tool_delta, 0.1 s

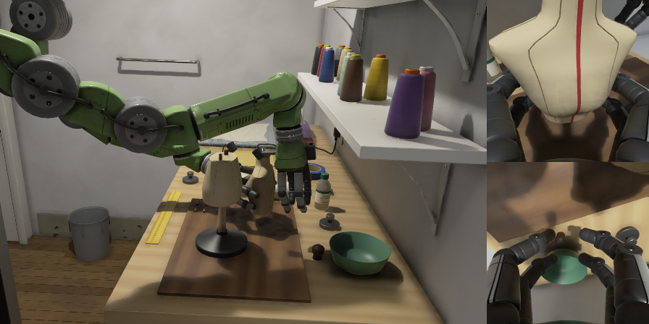R 138 384 831, 18 98 -6, 33 0 94, 28, tips 18 -22 147, 18 22 146, -18 22 147, -18 -22 147. L 63 415 948, 84 28 -46, -48 -1 -88, 86, tips 18 53 147, 18 -49 146, -18 -45 146, -18 46 147. Base. Camera 1410, 1 33 94, 100 -4 0

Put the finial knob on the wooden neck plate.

R483479546495498471511t500495500i500505500m500506500r500495500 L500500500500500500485t500461496i501554485m501552482r501449482 B500500500
